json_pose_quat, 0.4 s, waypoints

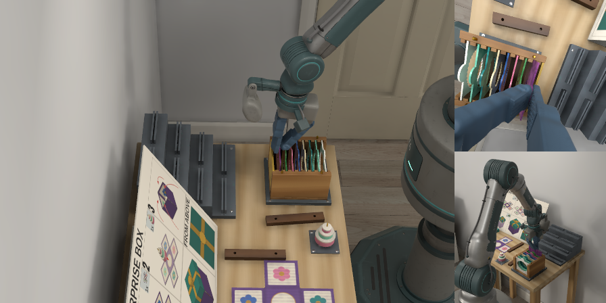R 516 162 927, 12 2 -99, 99 7 12, 1. Camera 576 1346 2122, 3 -69 -72, -100 -7 2
{"arm": {"position": [0.516, 0.162, 0.927], "rotation": [0.037, 0.680, 0.730, 0.049], "gripper": 0.001}}

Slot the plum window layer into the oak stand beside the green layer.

{"arm": {"position": [0.515, 0.162, 0.912], "rotation": [0.003, 0.681, 0.732, 0.013], "gripper": 0.013}}
